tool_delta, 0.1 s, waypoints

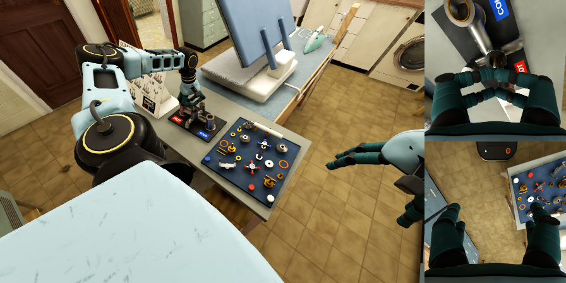R 302 302 121, 0 100 0, -59 0 81, 112, tips 19 -66 131, 19 66 131, -19 66 131, -19 -66 131. L -96 529 609, 1 100 0, -88 1 -47, 0, tips 19 5 105, 19 -7 108, -19 -7 108, -19 7 108. Base. Head 54 53. Camera 634, 0 80 59, 100 0 0

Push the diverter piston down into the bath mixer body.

R499501500 L500500505500500500500t500493496i500513490m500513490r500487490 E497500
